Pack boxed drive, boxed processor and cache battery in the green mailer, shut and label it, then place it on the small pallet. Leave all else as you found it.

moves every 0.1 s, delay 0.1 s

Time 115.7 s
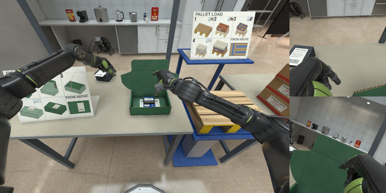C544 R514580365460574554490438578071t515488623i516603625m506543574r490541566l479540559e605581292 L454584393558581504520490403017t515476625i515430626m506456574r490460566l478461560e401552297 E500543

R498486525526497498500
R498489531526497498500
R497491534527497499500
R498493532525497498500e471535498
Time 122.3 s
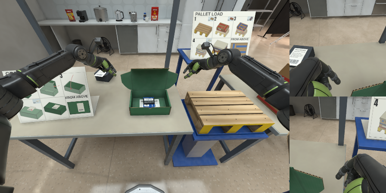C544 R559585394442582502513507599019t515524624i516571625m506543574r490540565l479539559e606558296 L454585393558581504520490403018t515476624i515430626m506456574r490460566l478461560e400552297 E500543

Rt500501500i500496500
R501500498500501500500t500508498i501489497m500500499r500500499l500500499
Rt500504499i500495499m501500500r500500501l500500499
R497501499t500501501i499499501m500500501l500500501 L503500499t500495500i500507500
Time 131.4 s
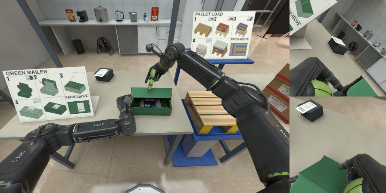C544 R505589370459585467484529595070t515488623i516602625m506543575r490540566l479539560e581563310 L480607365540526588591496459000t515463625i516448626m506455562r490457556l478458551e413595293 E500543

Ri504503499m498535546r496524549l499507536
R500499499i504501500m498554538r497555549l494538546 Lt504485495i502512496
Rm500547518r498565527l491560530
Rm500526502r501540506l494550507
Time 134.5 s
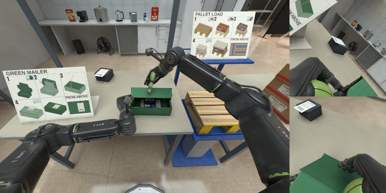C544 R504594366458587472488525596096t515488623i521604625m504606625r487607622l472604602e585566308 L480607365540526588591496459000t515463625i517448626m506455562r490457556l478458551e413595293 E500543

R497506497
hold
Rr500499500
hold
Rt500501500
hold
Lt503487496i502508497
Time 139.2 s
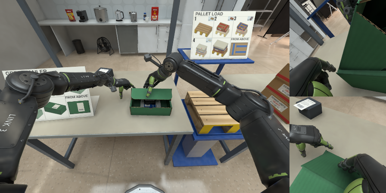C544 R503596365458587472488525596096t516492623i521604625m504606625r488607621l472604602e585567308 L471624392517597514425523437071t515512623i515395624m506456574r490459565l479461559e420550307 E500543

hold
L500499499
hold
Lm500500502r500500501
Li502499500m499499515r500503507l500501502
Li504499500m498481539r499496532l502504516
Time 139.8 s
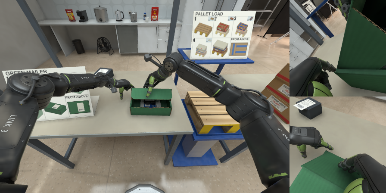C544 R503596365458586472488525596096t516492623i521604625m504606625r488607621l472604602e585567308 L471624392517597515425523437071t515512623i515395624m506457576r490460566l479461560e420551307 E500543

Li505500500m498451546r497465553l498486541
Lm499443531r499438545l493451544
Li502500500m500464510r499445520l492438524
Rt499501500r499499501 Lm500482500r499472503l496457502
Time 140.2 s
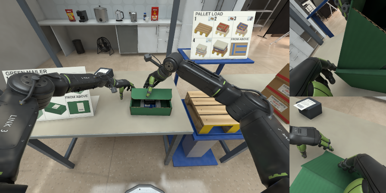C544 R503596365458586472488525596096t516492623i521604625m504606625r488607621l472604602e585567308 L471624392517597515425523437096t515512623i521394624m504405626r488415624l474430609e420551307 E500543

Lm500492500r500486498l499478493
hold
hold
Rr500499500 Ll500498499
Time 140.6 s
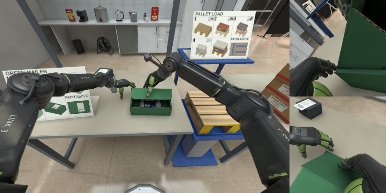C544 R503596365458587472488525596096t515492623i521604625m504606625r487607622l472604602e585567308 L471624392517597515425523437096t515512623i521394624m504394625r488393622l472396602e420551307 E500543

hold
hold
hold
hold
hold
hold
hold
hold
Rt500501500r500499500
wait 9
R499503499510505500500t500514503i500492500m500491500r500491500l500494503 L505501494
R497507499518508500500t500518502i500488501m500488500r500487500l500491505 L509503489
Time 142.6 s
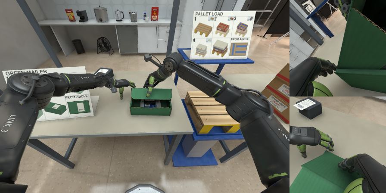C544 R503597365458588478491520598095t515493623i521602625m504604625r488604622l472602603e587568307 L472625391518597515426523437096t515512623i521394624m504394625r488393622l472396602e420550307 E500543

R496507498516507500500t500504501i500488500m500488500r500492500 L508502490
R496507498511505500500i500489500m500488500r500504500l500494503 L505501493
R496506500508504500500t501505500i500499500m500499500r500498501l500495502
R497504500507503500500t501512501i500501500m500502500r500499500 Li503501501
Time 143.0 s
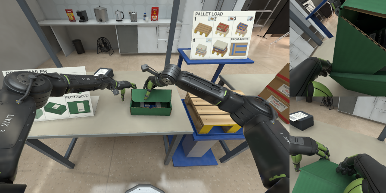C544 R502600366457590499499501600078t514497624i521588626m504591625r488600622l472593608e589571305 L474625389518597515426523437096t515512623i519393623m504394625r488393622l472396602e419549307 E500543

R498503500507503500500t501515501i500500501m500502500r500499500l500497501
R499502501507503500500t501510501i500498500m500498500r500499500 Li504503501
R499502501506503500500i500498500r500499500l500498501
R499502501506503500500r500499500e499504499 L502501496i504504502
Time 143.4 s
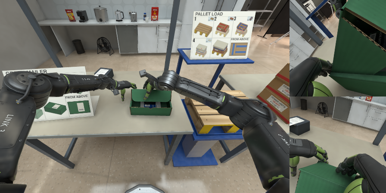C544 R501601367457590509503492600070t513505625i521588626m504592625r488597622l472590609e589574304 L474625389518597515426523436096t515512623i519393623m504394625r488393622l472396602e419549307 E500543

R499502502506503500500t502505500 Li504503501
R499502502506503500500r500499500 Li504504501
R498501501505503501500 Li505504501
Li504504501
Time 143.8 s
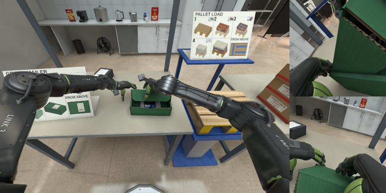C544 R501602368457589517507484598069t513506624i521588626m504592625r488596622l472589609e589576304 L474626389518597515427523436096t515512623i520394624m504394625r488393622l472396602e419550307 E500543

R500500500r500499500 Li504507503
Li504509503
R500499499500500500500 L500499499500500500500
Rr500499500 Li504509502
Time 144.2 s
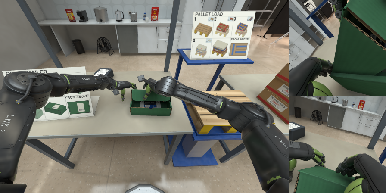C544 R500602368457589518507484598069t514506624i521588626m504592625r488596622l472589609e589576304 L474625390518597515427523435096t515512623i522397625m504394625r488393622l472396602e419550307 E500543

Rt501507500i500497500m500497500l501498500 Li502508502
Rt501507500 Li501508502
Rr500499500l500498500
Rl500501500 L501501495i500509502
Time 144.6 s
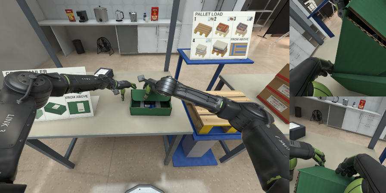C544 R500602368457589517507484598065t514507624i521585626m504589625r488595622l473587609e589576304 L474625390518597515427524435096t515512623i523400626m504394625r488393622l472396602e419550307 E500543

R500498500502501500500l499500500 L502504493500503501500
R501498500503501500500r500499500 L503506492500505502500i500509502
Rl500501500
Rl501500500 L502505493499503501500
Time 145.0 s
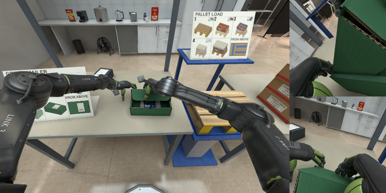C544 R501602368457588520508482598064t514508624i521585626m504589625r488594622l472588609e590576303 L474625389517597516426523437096t515512623i519400625m504394625r488393622l472396602e420550307 E500543

R500499501501500500500r500499500l501500500 Li503509502
Rl500501500
R500499500l499501500 Li504509502
Rr500499500 Li504509502
Rt501507500i500497500m500497500l500501500
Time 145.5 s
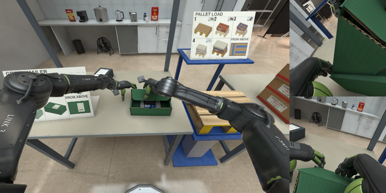C544 R501602368457588520508482598064t514508624i521585626m504589625r488593622l472589609e590576303 L474625389518597516426524437096t515512623i519401625m504394625r488393622l472396602e419550307 E500543

hold
Rt501507500r500499500 Li505509503
hold
Li505510502
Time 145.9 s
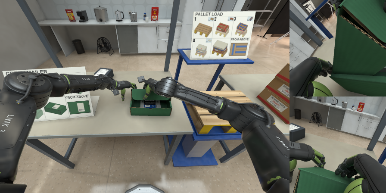C544 R501602368457588520508482598059t515511624i521582626m504586625r488592622l473589609e590576303 L474625389518597516426524437096t515512623i521398626m504394625r488393622l472396602e419550307 E500543

Rr500499500 Li504510502
Li504508502
Li504505501
R500500500501501500500r500499500 Lt500496501i502501500m500504500r500505500l500503502
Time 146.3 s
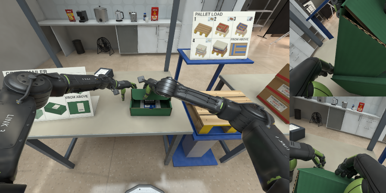C544 R501602368457588520508482598058t515511624i521582626m504586625r488591622l473589609e590576304 L474625390518597516426524437096t515512623i521401626m504394625r488393622l472396602e419550307 E500543

R499504497505503500500 L502507493t500489501i500496499m500512500r500512500l500509505
R498507495508504500500t501507500i500497500m500497500 L503507494t500487501i500496499r500511500
Rm500496500r500499500 Lt500488500i501497499m500511500r500511500l501509504
Rt501506500 Lt500488500m500512500r499511500l501510503
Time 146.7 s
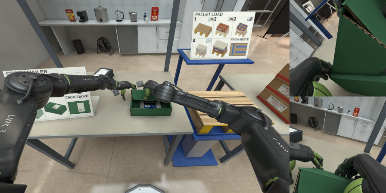C544 R501603367458586528511474596055t514513624i521581626m504586625r488591621l473589609e590579303 L475626389518597515425523438082t515498624i519396625m504407625r488406622l472405607e420550308 E500543

Rt501506500i500498500m500496500 Lt500488500m500512500r499511500l501511502
R500499499m500496500 L500499499500500500500t500487500m500512500r500511500l500513501
Rt501506500i500497500 Lt500499500i502501501m500499500r500496500l499500500
Ri500497499 Lt500501500i501502501m500496500l500491499
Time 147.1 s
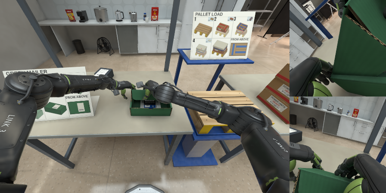C544 R501603367458586528511474596054t514514624i521580626m504585625r488590621l473589609e590579302 L475625389518597515426524437062t515485625i520397625m504420626r487417622l472418610e420550307 E500543

Rm500495499r500499500 Lt500502500l500490499
Lt500497500i501505501m500502500r500501500l500499500
R500501499501500500500t502506499 Lt500491499i501508501m500504499
R499507495505503500500t502504499i500499500m500496500 L502501498500501501500t501479497i501513503m500507499
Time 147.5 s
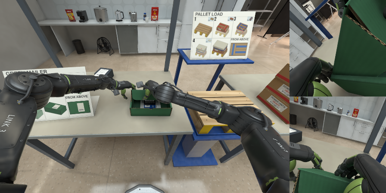C544 R500603367458586528511474596052t514514624i521579625m504585625r488590621l473589609e590580302 L475625389518597515426524437060t515484624i520401626m504418625r487413622l472411609e420550307 E500543

R498514490510505500500t502503500i500501500m500497500 L504502498t502470492i500518502m500509498
R497517489512506500500t501501500 L504503498499501501500t502474492i501517501
R497516491511506500500t502501500m499497500 L503503498t502482493i501518498m500509498r500505500l500504500
R499511493501501500500r499500500l500501500 L502504498t501491497i501515497m500508499r500507500l500506500
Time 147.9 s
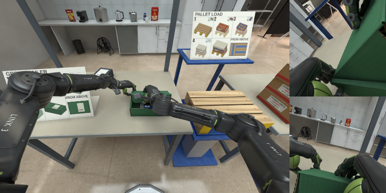C544 R500608365461580546519458589055t514513624i521580625m505585625r488591621l473590609e588588299 L476625390517597515426523437016t517454617i519417628m504428623r487414622l472413610e422550308 E500543

R501507493490496500500t502502500i500501500 L503502500t501493498i501511497m500508499r500508500l500507500
R502506495485494501500l500501500e508486503 L502498504t500492499i501512498m500510500r500512500l500511500
R503506496483493501500t500505500r500499500l499500500 L499493509t500499502i501505499m500506501r500510500l500510500
R504506498482493500500t500509500i500498500m500493500l500499500 L495482511t500504503i501500500r500508499l500508500
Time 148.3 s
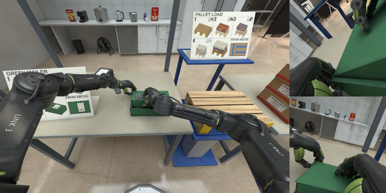C544 R501611362458586528511474596060t515510624i521580625m504589625r487593621l473590609e591584300 L476625392517598514425522438003t517451618i520428625m504439623r487428622l472426610e424551309 E500543

R503507499482492500500t500511499i500497500 L492470510t499506503i501498500m500502501r500507499l500506500e500491499
R503507499482492501500t501512499i500497500r500498501 L489461508t498530506i501498501m500486502r500495500l501494500e495488498
R503508500482493501500t501514499i500498500m500492499r499497501 L488459506t499527504e494485496
R503507501484494500500t501514499i500498500m500493499r499497501 L497468497502497492500r500493500
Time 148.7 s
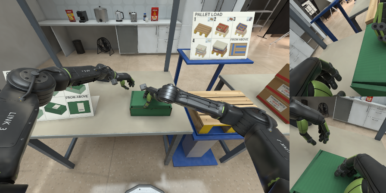C544 R502613361457590501499498600047t515518624i521577625m504582625r488594621l474586610e592578302 L472610396517597514425522438033t515475624i521425626m504429625r487427622l473424610e422546308 E500543

R502504501487495500500t500493500i500505500m500501500r499490500l499501499 L507478487504492482500m500496500
R501503499491496501500m500502501r499489500l500496500 L509481480505489478500t500502500i500500499
R500504497494498501500t500491501r498488501l499500499 L506482482504489481500
R500504497r498488501l499502499 L502490490
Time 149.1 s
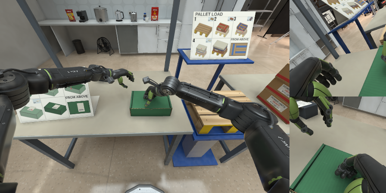C544 R502613361457589488493510599056t515512624i521582625m504583625r489587621l474581611e591576303 L476601390540588525444545431042t515482624i521425625m504425625r487424621l473422610e407546301 E500543

Rr498489501
R501505498498500500500 L502500500500500500500
hold
hold
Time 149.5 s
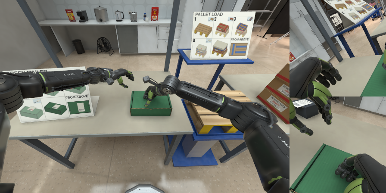C544 R502613362457589488493510599057t515511625i521582625m504583626r488581621l474581611e591575303 L476600390542587526446546430042t515482624i521425625m504425625r487424621l473422610e406546300 E500543

R500499499500500500500
Rr498497501
Rr499500500
Rr499503500
Rr500504500
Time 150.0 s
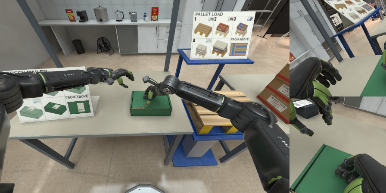C544 R502613362457589488493510599057t515511625i521582625m504583626r487578621l474581611e591575303 L476600390542587526446546430042t515482624i521425625m504425625r487424621l473422610e406546300 E500543

Rr500505500
R501501498499500500500r500505500 L499491493501494493500
R502503497498500500500r500505500 L496478484501486483500
R501504496498500500500r500505501 L489470477500481480500
R501504497r499505501 L483470476499481482500
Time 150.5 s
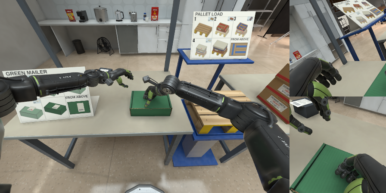C544 R502613361457589487493511599057t515511625i521582625m504583626r488581621l474581611e591576303 L475594386551579533464555424042t515482624i521425625m504425625r487424621l473422610e395549292 E500543

Rr499505501 L480472475496481484500
L476475473493481486500
L473478469490482490500
Rr498505501 L471482464487484493500
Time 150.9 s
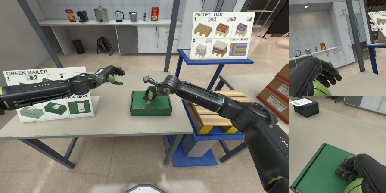C543 R502613361457589487493511599057t515511625i521582625m504583626r488582621l474582611e591576304 L465582375557570544501553415042t515482624i521425625m504425625r487424621l473422610e384545279 E500543

Rr498505502 L473487460484487497500
Rr498506502 L476492457483490501500e485480465
L480497455483494505500e485493466
Rr498506501 L484501454483498508500e486505470
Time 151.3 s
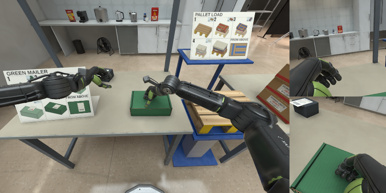C543 R502613362457589487493511599057t515511625i521582625m504583626r488582622l474582611e591576304 L453577357551577538520533408042t515482624i521425625m504425625r487424621l473422610e376538264 E500543

L486504454484501510500e489505473
L487506453485503512500
Rr498507501 L492505466489503510500
L498502485
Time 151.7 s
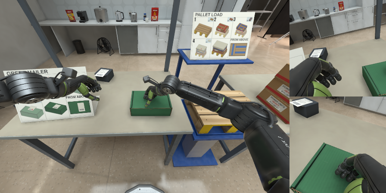C543 R503613362457589487493511599057t515511625i521582625m504583626r488582622l474582611e591576304 L446580335538591518516513402042t515482624i521425625m504425625r487424621l473422610e372541254 E500543

hold
L501499501499501501500
Rr498507501
hold
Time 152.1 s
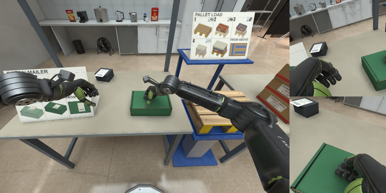C543 R502613362457589487493511599057t515511625i521582625m504583626r488582622l474582611e591576304 L446581334537591516515511402042t515482624i521425625m504425625r487424621l473422610e372540253 E500543

Rr498508501
hold
Rr498508500
L501499502
hold
Rr498508501
hold
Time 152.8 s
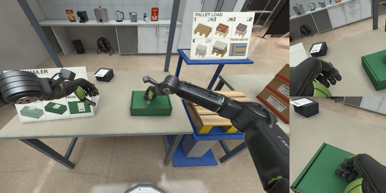C543 R502613362457589487493511599057t515511625i521582625m504583626r488583621l474582611e591576304 L446581334537591516515511402042t515482624i521425625m504425625r487424621l473422610e372540254 E500543

hold
R503484499r498509501
R507465497499501501500l499504499
R518460491502502501500r500499500
R532469482503503499500r501493500
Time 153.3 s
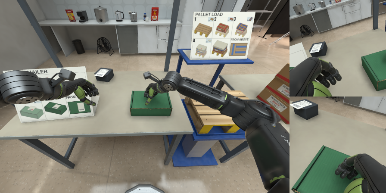C544 R505604360457589487494511599057t515511625i521582625m504583626r486591622l474583611e595571303 L446581334537591516515511402042t515482624i521425625m504425625r487424621l473422610e373540253 E500543

R539476478504504499500r502493499l499503499e535487480 L501498497
R541480478505504499500
R541482479505504499500l499502498
R541483479505504499500
